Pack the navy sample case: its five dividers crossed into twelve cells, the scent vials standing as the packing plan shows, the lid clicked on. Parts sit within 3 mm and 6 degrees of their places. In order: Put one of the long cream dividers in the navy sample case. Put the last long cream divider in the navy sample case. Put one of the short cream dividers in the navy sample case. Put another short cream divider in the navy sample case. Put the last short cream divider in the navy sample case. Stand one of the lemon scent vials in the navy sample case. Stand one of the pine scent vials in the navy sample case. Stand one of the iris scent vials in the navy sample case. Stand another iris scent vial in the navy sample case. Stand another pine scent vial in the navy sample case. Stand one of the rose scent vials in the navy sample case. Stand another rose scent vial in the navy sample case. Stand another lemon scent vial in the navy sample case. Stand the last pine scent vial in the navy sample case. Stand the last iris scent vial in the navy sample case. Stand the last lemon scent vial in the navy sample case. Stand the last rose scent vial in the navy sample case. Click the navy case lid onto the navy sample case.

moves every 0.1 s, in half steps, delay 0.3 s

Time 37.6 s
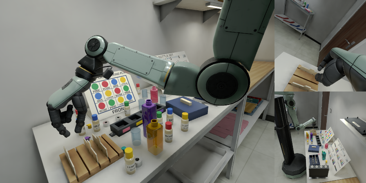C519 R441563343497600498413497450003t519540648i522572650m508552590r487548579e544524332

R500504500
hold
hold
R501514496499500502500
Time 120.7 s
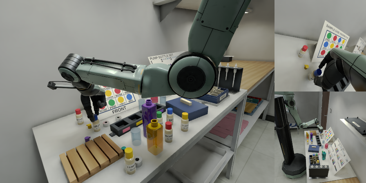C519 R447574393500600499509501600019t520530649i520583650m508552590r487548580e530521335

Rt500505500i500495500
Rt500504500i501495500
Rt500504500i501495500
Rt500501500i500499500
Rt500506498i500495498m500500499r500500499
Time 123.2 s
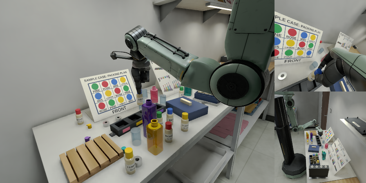C519 R504555421499600499515501599008t520538648i521575650m508554576r487551567e557526329

R595488547502504499500
R595488547501504498500
R596488549501504498500
R596488549501504498500
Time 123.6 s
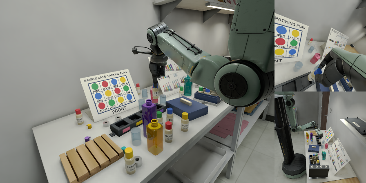C519 R525552431499600499518501598008t520538648i521575650m508554576r487551567e558526328

R596488549502504499500
R595488547500504500500
R595488547499504498500
R595488547501504498500
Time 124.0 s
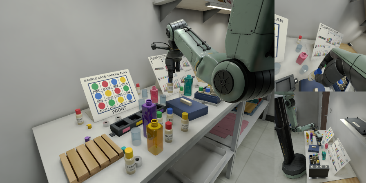C519 R549550443499600499521501598008t520538648i521575650m508554576r487551567e559525334

R595490547501504498500
R595490547501504498500
R597488546502504499500
R597490546502504499500
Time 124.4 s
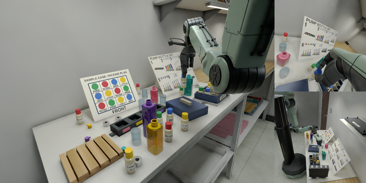C519 R571547454499600499523501597008t520538648i521575650m508554576r487551567e561524344

R598492548501504498500
R595498547499504498500t502511497
R590506544500504500500
R573516537502504499500
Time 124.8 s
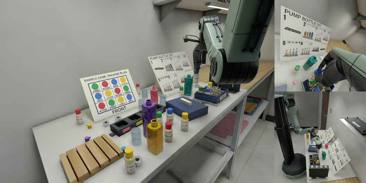C519 R590546463499600499525501597008t520538648i521575650m508554576r487551567e568521356

R552526526
R527536513
R507540502
R496526499
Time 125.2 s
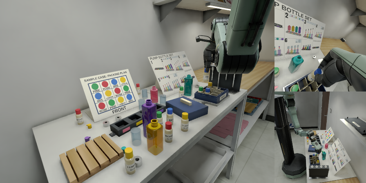C519 R606549471499600499527502596008t520538648i521575650m508554576r487551567e575517364

R496508499
hold
hold
R498504499503500497500
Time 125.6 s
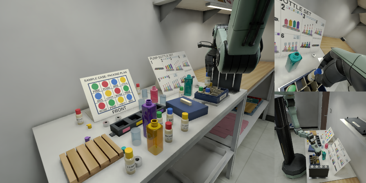C519 R607555472499600499528501596008t520538648i521575650m508554576r487551567e575517363

R497508497505500494500
R499518496
R499530498502500499500
R500546500
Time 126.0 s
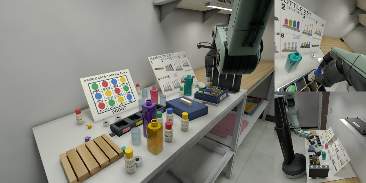C519 R607556471502600502528498596008t520538648i521575650m508554576r487551567e574518362

R500554500
R499550498
R499542498
R499532498
